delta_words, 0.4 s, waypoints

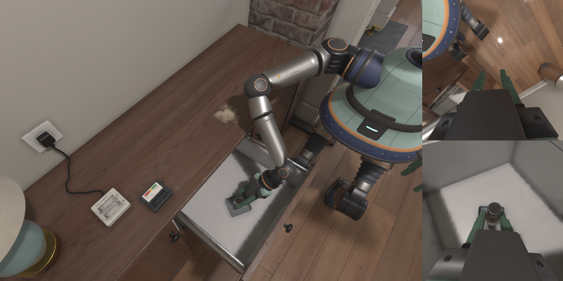R 69 880 310, -65 73 -19, -28 0 96, 31. L 498 585 255, 1 100 0, 27 0 -96, 35. Camera 932, -3 83 56, 100 4 0

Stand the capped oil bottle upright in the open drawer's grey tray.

R down 16 tipaway 0 close 31 L right 0 open 1
